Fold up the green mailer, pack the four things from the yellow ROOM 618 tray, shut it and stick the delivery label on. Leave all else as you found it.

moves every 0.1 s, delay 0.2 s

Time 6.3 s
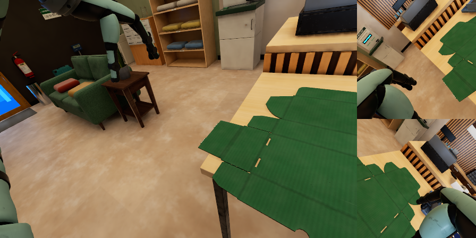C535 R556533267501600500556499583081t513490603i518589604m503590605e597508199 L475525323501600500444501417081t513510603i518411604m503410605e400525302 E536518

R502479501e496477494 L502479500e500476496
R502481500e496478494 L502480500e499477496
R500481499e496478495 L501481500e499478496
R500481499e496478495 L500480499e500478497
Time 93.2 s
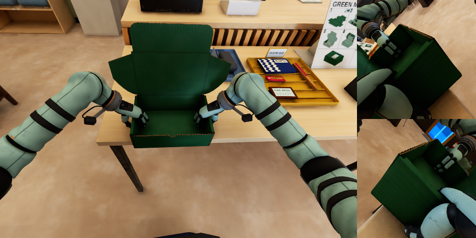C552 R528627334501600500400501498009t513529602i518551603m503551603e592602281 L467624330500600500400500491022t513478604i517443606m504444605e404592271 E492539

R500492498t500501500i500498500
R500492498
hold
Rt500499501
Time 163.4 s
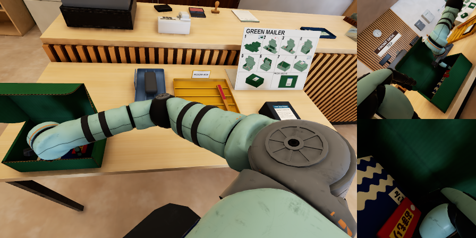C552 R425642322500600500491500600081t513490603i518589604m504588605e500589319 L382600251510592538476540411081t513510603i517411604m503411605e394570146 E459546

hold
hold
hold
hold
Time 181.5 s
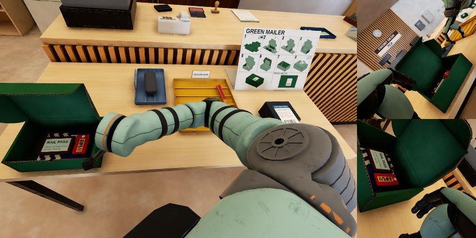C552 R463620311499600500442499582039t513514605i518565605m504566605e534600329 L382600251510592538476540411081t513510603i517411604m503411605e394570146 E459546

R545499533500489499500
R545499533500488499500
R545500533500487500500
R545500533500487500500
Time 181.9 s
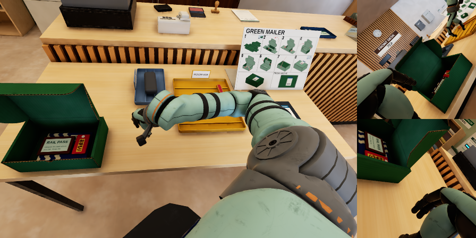C552 R483620326500600500430500571039t513513605i518565605m504565605e566591331 L382600251510592538476540411081t513510603i517411604m503411605e393570146 E459546

R545500532500487500500e551450479
R544500532500487500500e540447479
R544500532499487500500e526441483
R544499532499486500500
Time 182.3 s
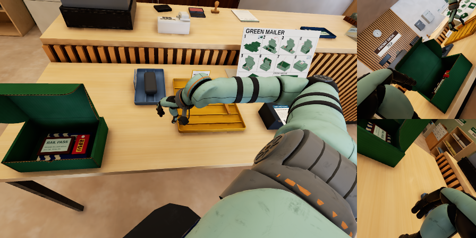C552 R505621342500600500416500554039t513513605i518565605m503565605e597564321 L382600251510592538476540411081t513510603i517411604m503411605e393571146 E459546

R544499533500487500500e502444490
R543499534501488500500e508485488
R543499535501487500500e518525485
R546499533500487500500e518539486
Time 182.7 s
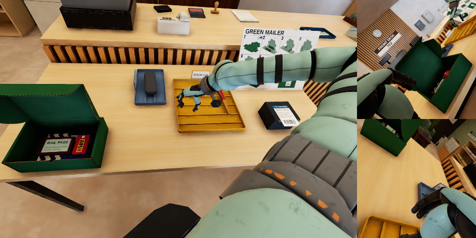C552 R522621355501600499408501538039t513513605i518565605m504565605e600544317 L382600251510592538476540411081t513510603i517411604m503411605e393570146 E459546

R546500531500486500500e509536493
R544500531500486500500e499528501
R543501531500487499500
R543501531500487499500
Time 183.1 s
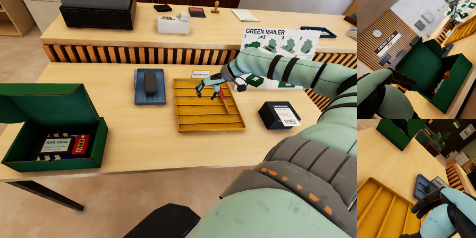C552 R544621372499600500401499517039t513513605i518565605m504565605e606560312 L382599251510592538476540411081t513510603i517411604m503411605e393570146 E459546

R543501531500486499500
R543501532500486499500
R535513526500489499500e466525526
R524527517500492498500e464526524
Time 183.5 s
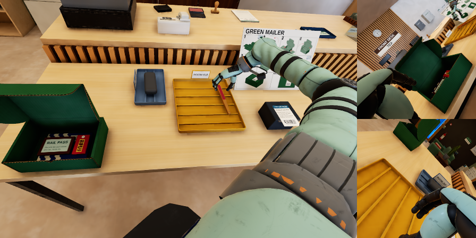C552 R564622387498600500400498497039t513513605i518565605m504565605e597569320 L382600251510592538476540411081t513510603i517411604m503411605e393571146 E459546

R512523508500495498500
R502508502
hold
R499499498500499498500
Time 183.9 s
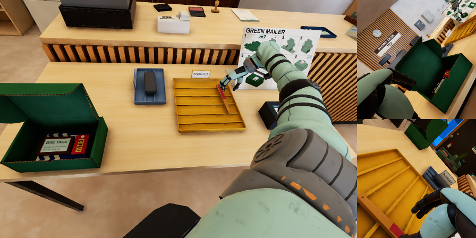C552 R571630392498600500401498490039t513513605i518565605m504565605e588575326 L382599251510592538476539411081t513510603i517411604m503411605e393570145 E459546

R499499498
R499500499
R498512500
R498527500
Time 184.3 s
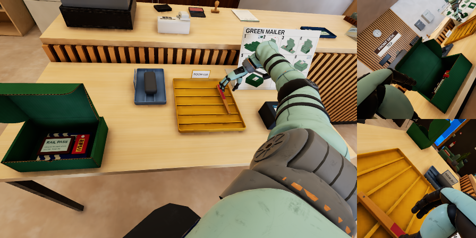C552 R571630392500600500401500489039t513513605i518565605m504565605e587576327 L382599251510592538476540411081t513510603i517411604m503411605e393570146 E459546

R498527500
R499519499
R500513499
R500512499
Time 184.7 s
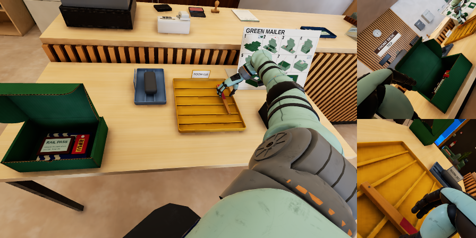C552 R570640392500600499401500489039t513513605i518565605m504565605e582580328 L382599251510592538476540411081t513510603i517411604m503411605e393570146 E459546

R500507499
R500501499
hold
Rt500502500i500498500m500498500
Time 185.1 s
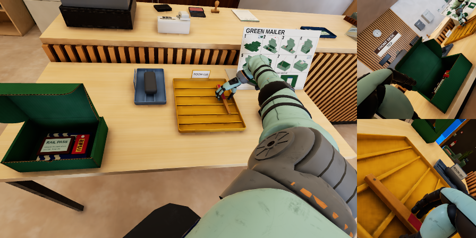C552 R570645392500600500401500489039t513513605i518565605m504565605e577582330 L382599251510592538476540411081t513510603i517411604m503411605e393570146 E459546

Rt500505500i500495500m500495500
Ri500495500m500495500
Rt500505500i500495500m500495500
Rt500504500i500495500m500495500
Rt500504500i500495500m500495500
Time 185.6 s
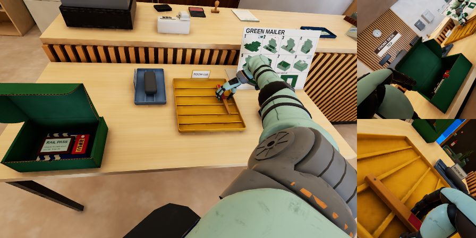C552 R570645392500600500401500489030t513517605i518560605m504561605e577582330 L382599251510592538476540411081t513510603i517411604m503411605e393570146 E459546

Rt500504500i500494500m500495500
Rt500505500i500494500m500495500
Rt500505500i500494500m500495500
Rt499502500i500494500m500495500
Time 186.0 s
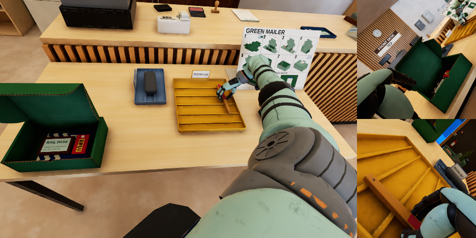C552 R570645392500600500401500489019t513522605i518554606m504555605e577582330 L382599251510592538476540411081t513510603i517411604m503411605e393570146 E459546

Rt500504499i500497499m500499499
Rt501511496i500494497m500498498
Rt501518494i499491496m500496498
Rt501519494i499489496m500495498
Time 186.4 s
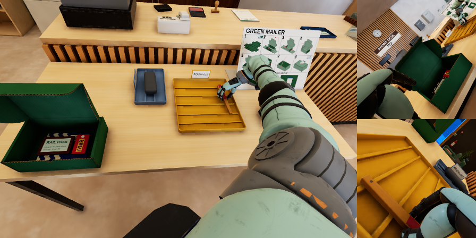C552 R570645392500600500401500489016t513522605i518550606m504552606e577582330 L382599251510592538476540411081t513510603i517411604m503411605e393570146 E459546

Ri499488496m500494498
hold
hold
hold
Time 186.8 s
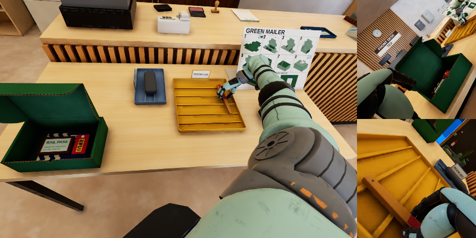C552 R570645392500600500401500489014t513525604i517551606m503552605e577582330 L382599251510592538476540411081t513510603i517411604m503411605e393570146 E459546

hold
R499498498
R498498498
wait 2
R500486498
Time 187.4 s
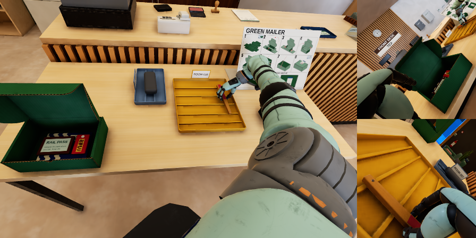C552 R569645392500600500401500489014t513525604i517551606m503552605e578582330 L382599251510592538476540411081t513510603i517411604m503411605e393570146 E459546

R498472497500501500500
R494461491501505500500
R488456483501509501500
R477460474500512501500e544471470
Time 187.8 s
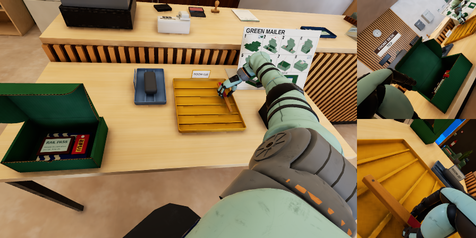C552 R569639392500600500401500490014t513525604i517551606m503552605e584580327 L382599251510592538476540411081t513510603i517411604m503411605e393570145 E459546

R467470469499513501500e534470475
R460483467499512501500e524476479
R457492466499512502500e516481485
R456496467500512502500e511482489
